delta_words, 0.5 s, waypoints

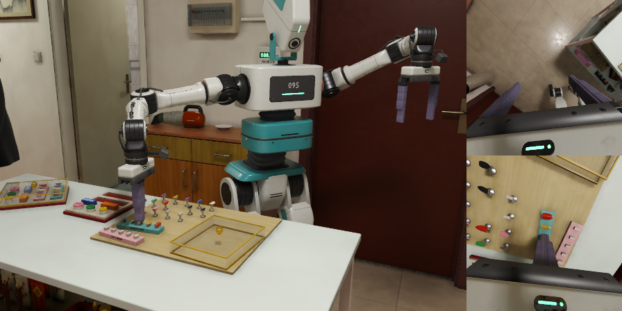R -275 487 1169, 0 100 0, -30 0 -95, 0. L 605 225 1388, 0 100 0, -90 0 -44, 128. Base. Camera 538, 0 25 97, 100 0 0

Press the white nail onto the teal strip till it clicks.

R down 8 tipaway 0 open 1
